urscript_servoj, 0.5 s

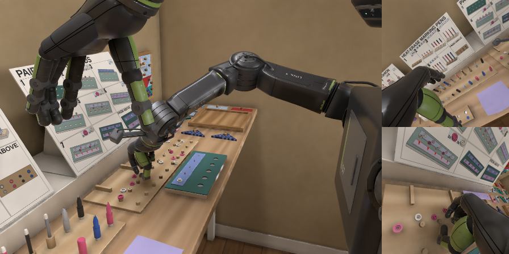R joints 105 11 -113 80 -108 83 -72, 583 -64 28, 0 0 -100, 80 -59 0, 7, tips 18 31 106, 18 63 108, 6 43 74, -10 40 66, -21 39 60. L joints -4 134 34 102 119 -70 34, 424 286 327, 0 0 -100, -100 0 0, 96, tips 15 12 123, 21 -106 124, 4 -106 125, -13 -107 122, -28 -104 102. Torso joints 329. Base. Camera 214 566 435, 31 -89 -34, -94 -33 0
servoj([1.8279, 0.1870, -1.9637, 1.3935, -1.8871, 1.4513, -1.2639]) # right
rq_move(236) # right
set_thumb([0.018, 0.031, 0.106]) # right
set_index([0.018, 0.063, 0.108]) # right
set_middle([0.006, 0.043, 0.074]) # right
set_ring([-0.010, 0.040, 0.066]) # right
set_little([-0.021, 0.039, 0.060]) # right
servoj([-0.0628, 2.3307, 0.5869, 1.7876, 2.0825, -1.2199, 0.5980]) # left
rq_move(0) # left
set_thumb([0.015, 0.012, 0.123]) # left
set_index([0.021, -0.106, 0.124]) # left
set_middle([0.004, -0.106, 0.125]) # left
set_ring([-0.013, -0.107, 0.122]) # left
set_little([-0.028, -0.104, 0.102]) # left
set_torso([0.329])
set_base([0.000, 0.000, 0.0000])

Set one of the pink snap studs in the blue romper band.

servoj([1.7917, 0.1627, -1.9725, 1.3160, -1.9178, 1.3807, -1.3397]) # right
rq_move(235) # right
set_middle([0.005, 0.043, 0.074]) # right
set_ring([-0.011, 0.040, 0.066]) # right
set_little([-0.020, 0.039, 0.060]) # right
set_base([0.000, 0.000, 0.0003])
